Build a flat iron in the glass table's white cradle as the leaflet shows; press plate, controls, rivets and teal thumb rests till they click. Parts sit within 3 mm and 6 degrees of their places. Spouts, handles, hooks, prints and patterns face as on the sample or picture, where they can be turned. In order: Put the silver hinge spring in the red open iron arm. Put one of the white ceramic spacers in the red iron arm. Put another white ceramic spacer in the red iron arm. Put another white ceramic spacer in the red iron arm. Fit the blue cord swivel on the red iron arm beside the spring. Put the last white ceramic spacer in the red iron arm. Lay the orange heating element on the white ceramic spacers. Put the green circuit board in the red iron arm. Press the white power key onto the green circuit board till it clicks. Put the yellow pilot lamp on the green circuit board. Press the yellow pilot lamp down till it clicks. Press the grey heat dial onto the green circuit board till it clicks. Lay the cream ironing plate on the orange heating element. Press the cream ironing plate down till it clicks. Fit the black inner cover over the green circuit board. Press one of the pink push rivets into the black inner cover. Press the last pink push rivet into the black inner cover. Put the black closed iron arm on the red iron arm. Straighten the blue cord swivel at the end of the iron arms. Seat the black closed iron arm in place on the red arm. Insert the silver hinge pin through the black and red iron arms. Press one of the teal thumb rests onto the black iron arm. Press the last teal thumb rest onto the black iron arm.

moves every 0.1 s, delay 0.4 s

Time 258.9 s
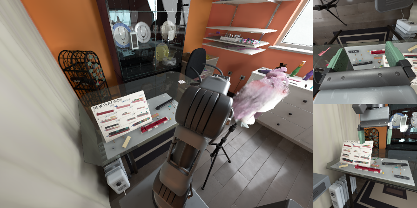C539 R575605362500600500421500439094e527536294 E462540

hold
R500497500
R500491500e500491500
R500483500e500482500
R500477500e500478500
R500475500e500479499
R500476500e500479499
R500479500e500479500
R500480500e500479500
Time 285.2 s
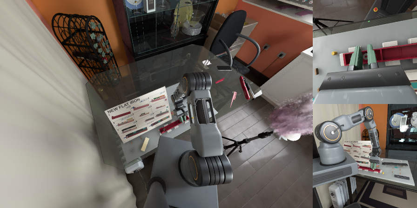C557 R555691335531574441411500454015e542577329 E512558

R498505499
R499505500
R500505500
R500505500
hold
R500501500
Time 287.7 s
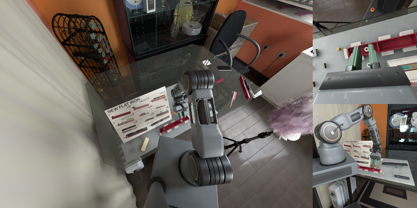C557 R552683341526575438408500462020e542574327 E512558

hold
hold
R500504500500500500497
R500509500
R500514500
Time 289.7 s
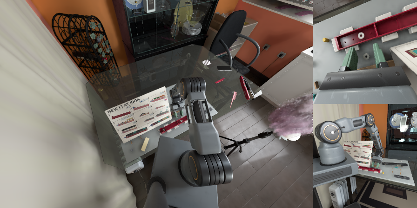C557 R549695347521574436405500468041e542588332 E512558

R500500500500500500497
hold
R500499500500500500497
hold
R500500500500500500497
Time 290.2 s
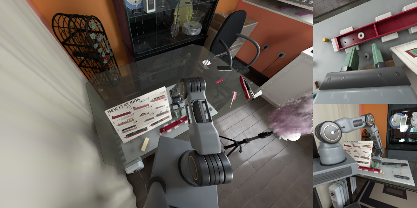C557 R549695347521574436405500468032e542588332 E512558

hold
R500500500500500500497
hold
R500500500500500500497
hold
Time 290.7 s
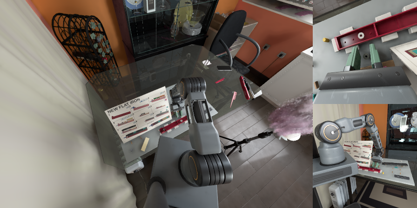C557 R549695347521574436405500468026e542587332 E512558

R500500500500500500497
hold
R500500500500500500497
hold
R500500500500500500497
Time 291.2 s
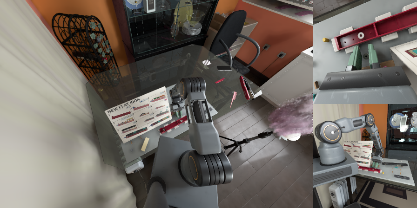C557 R549695347521574436405500468017e542588332 E512558

hold
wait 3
R501495500
R501488500
R501477499
R504469496500498500500
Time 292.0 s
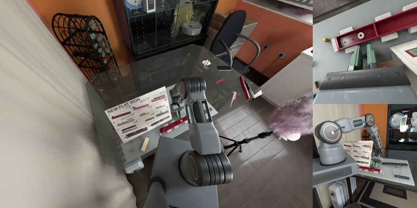C557 R549695347521574436405500468014e542588332 E512558

R518475486500493500500
R530487476500488500500
R526504479499490500500
R515515487500494500500
R507518495500497500500
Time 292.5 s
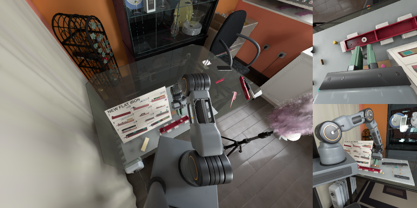C557 R551685346523574437406500466014e542580329 E512558

R502513499
R500508500
hold
R500500500
hold
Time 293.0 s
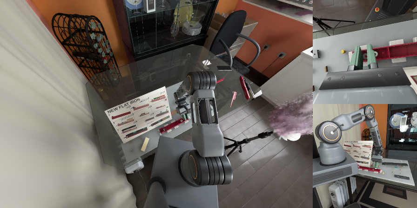C557 R560689338530574440411500454014e546576328 E512558

R500500500
R500501500
R500503500
R500504500
R500505500
R500506500
R500506500
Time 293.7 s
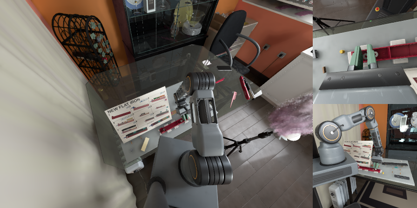C557 R560690338531574441411500454014e546577329 E512558

hold
R500501499
hold
hold
R500500500500500500506
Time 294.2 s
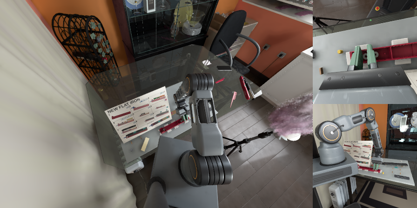C557 R560693338531574441411500454014e546580330 E512558

hold
hold
hold
hold
hold
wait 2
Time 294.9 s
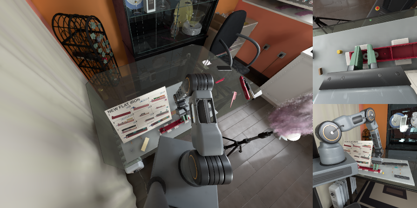C557 R560693338531574441411500454019e546580330 E512558

R500494500
R500488502
R498482512503497502500
R497478525506495504515
R495478541510492507500
R492481554513490509500
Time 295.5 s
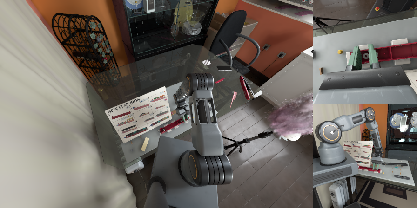C557 R560691338531574441411500454020e546579329 E512558

R489483559514488510500
R485484560515488511500
R479487558515488512500
R473491556514488513500
R466495554513488513500
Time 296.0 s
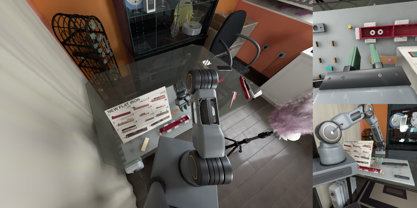C557 R557681358528586458418499442032e545572326 E512558

R462497550512488513500
R464498543511490512500
R471499534509492510500
R480500523506494507500
R487501514504496505500
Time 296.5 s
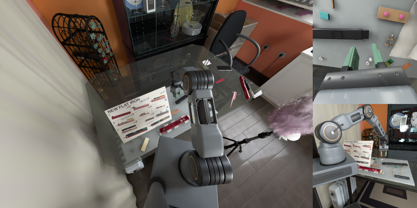C557 R543675389513598487434499425035e542574327 E512558

R494501506
hold
hold
R499502501500507500524
R498504503500514500500
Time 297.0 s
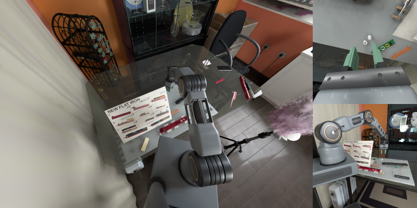C557 R531675403500600500444500417035e539582330 E512558

R496507505500521500500
R495508505500526500500
R495508506500529500500
R495509506500530500500
R495509506500529500500
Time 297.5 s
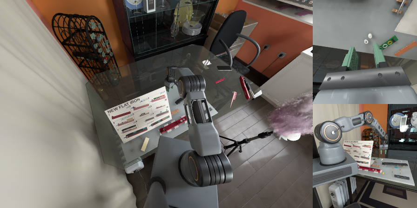C557 R531676404500600500432500426045e539583330 E512558

R495509506500529500500
R496509506500529500500
R496509506500528500500
R496512506501526500500
R497515504501521500500
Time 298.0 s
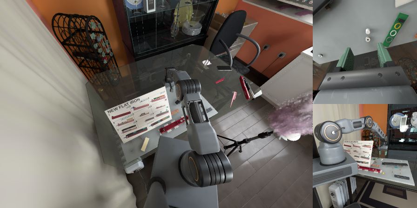C557 R528680407500600500404500472059e538591332 E512558

R498515502500513500500
R499512501
R500507500
hold
hold
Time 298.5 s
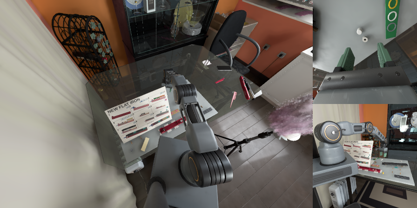C557 R526687409500600500402500518059e537601333 E512558

hold
R500504500500500500497
R500509501500500500496
R500514501
R500516500
R500514500501500500497
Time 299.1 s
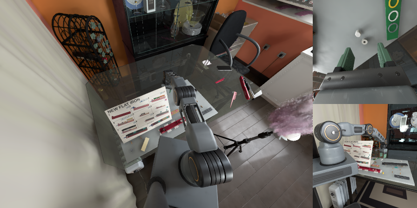C557 R526690410500600500402500519059e536604333 E512558

R500510500
R500505500500500500497
hold
R500499500500500501497
R500499500
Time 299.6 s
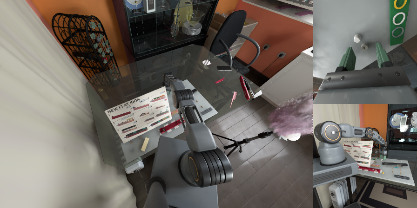C557 R526696410500600500402500519052e536612333 E512558

R500500501500500500497
R500500500
R500500500500500500497
hold
R500500500500500500497
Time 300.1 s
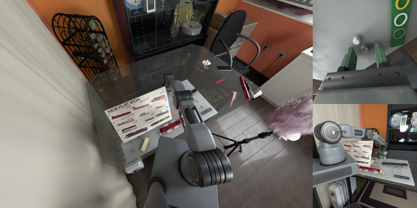C557 R526698410499600500402499519046e537613333 E512558

hold
R500500500500500500497
hold
R500500500500500500497
hold
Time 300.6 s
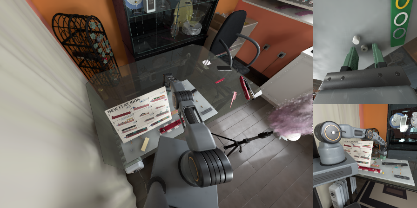C557 R526698410499600500402500519037e537613333 E512558

R500500500500500500497
hold
R500500500500500500497
hold
R500500499500500500497
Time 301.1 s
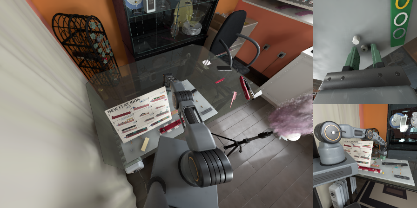C557 R526698410500600500402500519031e537613333 E512558

hold
R501499500500500500497
hold
R500499501500500500497
hold
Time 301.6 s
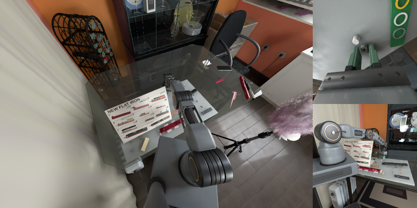C557 R526698410500600500402500519022e537613333 E512558

R500501500500500500497
hold
hold
hold
hold
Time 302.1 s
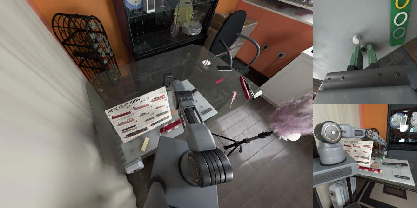C557 R526697410500600500402500519016e537613333 E512558

R500495499
R500489499
R501477501
R505470499
R522472493500501500500
R540480486
R548488480500502500500
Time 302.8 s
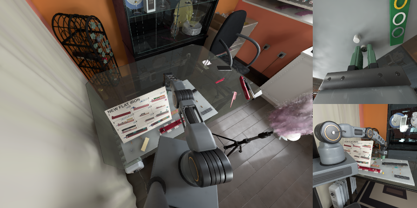C557 R526695410500600500402500519014e537610333 E512558

R546493473500502500500
R535496461500502500500
R522498451499502500500
R509500445499502499500
R501502442499502499500
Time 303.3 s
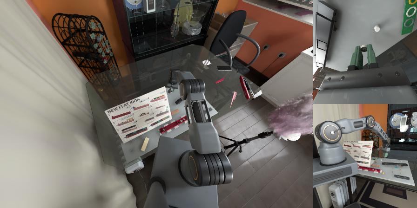C557 R540683404499600500402499521014e544589332 E512558

R497502442499502500500
R497502441499503500500
R497502441
R497503443500502500500
R497503444500502500500
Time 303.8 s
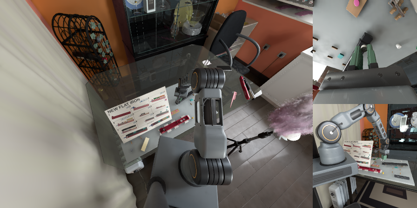C557 R551682379500600501403500525014e549567324 E512558

R498503450499502500500
R498510465
R499518482
R500519493
R500514498
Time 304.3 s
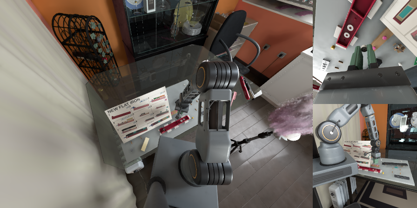C557 R549684348500600501404500529014e548555315 E512558

R500507500
hold
hold
R500501499
R500502499
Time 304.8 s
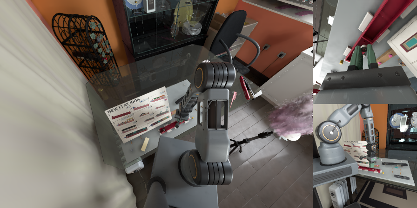C557 R549691337500600500405500530014e548558318 E512558

R499504499
R500506499
R500506500
R500505500
R500503500
hold
